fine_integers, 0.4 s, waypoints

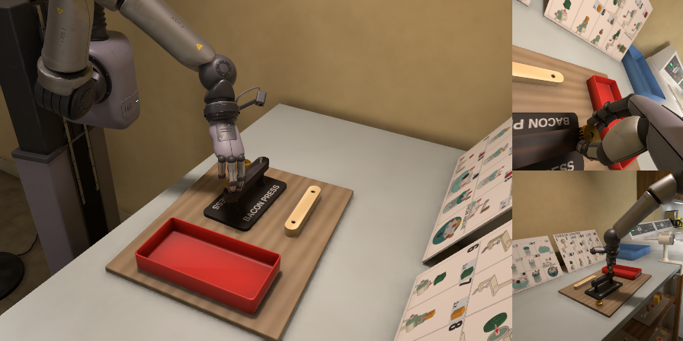R 476 -256 92, 0 0 -100, 46 -89 0, 22, tips 13 21 105, 20 55 105, 5 56 105, -8 34 50. Base. Camera 682 -906 559, -21 81 -54, 97 26 3
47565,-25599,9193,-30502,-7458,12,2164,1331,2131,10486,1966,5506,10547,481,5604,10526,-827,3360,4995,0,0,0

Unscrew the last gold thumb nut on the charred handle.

47301,-25404,8995,-26224,-17116,115,648,1258,3892,9966,1862,4868,10338,481,4904,10226,-828,3487,4717,-2,10,0
